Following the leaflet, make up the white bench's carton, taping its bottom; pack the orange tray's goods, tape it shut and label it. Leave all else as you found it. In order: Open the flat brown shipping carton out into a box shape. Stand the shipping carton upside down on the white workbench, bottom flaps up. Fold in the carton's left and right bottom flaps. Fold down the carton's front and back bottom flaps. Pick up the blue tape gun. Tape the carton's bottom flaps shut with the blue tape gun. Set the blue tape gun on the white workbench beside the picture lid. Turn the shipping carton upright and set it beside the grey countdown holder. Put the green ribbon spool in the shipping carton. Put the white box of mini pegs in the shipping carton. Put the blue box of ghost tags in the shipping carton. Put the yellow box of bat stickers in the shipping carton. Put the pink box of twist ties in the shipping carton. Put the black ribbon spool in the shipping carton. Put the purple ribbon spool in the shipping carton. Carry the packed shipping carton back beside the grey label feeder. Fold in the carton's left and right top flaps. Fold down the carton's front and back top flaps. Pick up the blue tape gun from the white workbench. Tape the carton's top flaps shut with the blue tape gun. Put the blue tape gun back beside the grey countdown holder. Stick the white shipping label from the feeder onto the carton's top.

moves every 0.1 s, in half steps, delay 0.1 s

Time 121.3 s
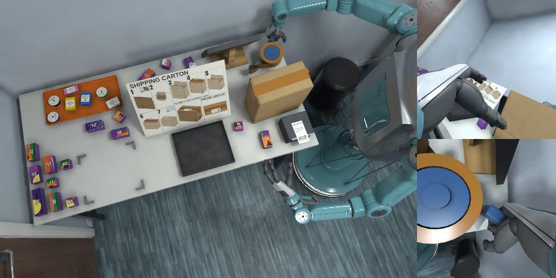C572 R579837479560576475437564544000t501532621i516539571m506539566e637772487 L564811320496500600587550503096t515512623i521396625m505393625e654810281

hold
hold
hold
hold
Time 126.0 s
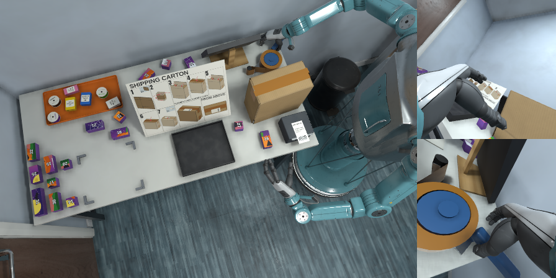C572 R569848481503600499409503541067t515512624i521593625m505595627e656775495 L564811320496500600587550503096t515512623i521396625m505393625e654810281

Rm499489499
R500498500
R500482500
R500460500
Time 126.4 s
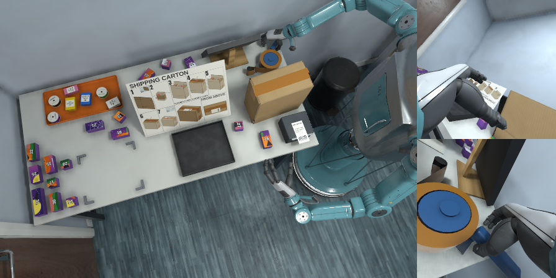C572 R569848481500600500408500540053t515513624i521581625m504582626e656775496 L564811320496500600587550503096t515512623i521396625m505393625e654810281

R500436500
R500426500
R500450500
R500482500
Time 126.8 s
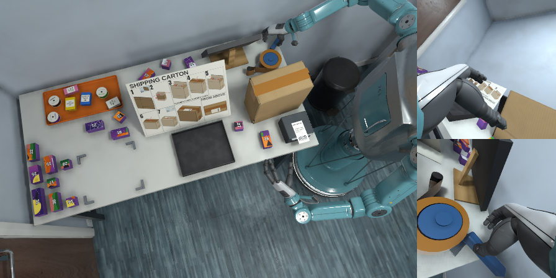C572 R569836481500600501408500540052t516514624i521580625m504581626e658770498 L564811320496500600587550503096t515512623i521396625m505393625e654810281

hold
hold
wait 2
R500502500
Re499494503
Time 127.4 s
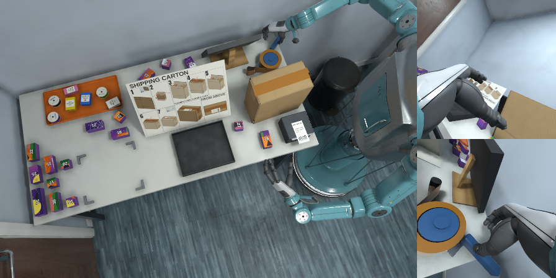C572 R569834481500600500408500540052t516514624i521580625m504581626e658769499 L564811320496500600587550503096t515512623i521396625m505393625e654810282

hold
R500500500
hold
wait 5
R512458490486496494500 Lt500494501i500501500m500503500
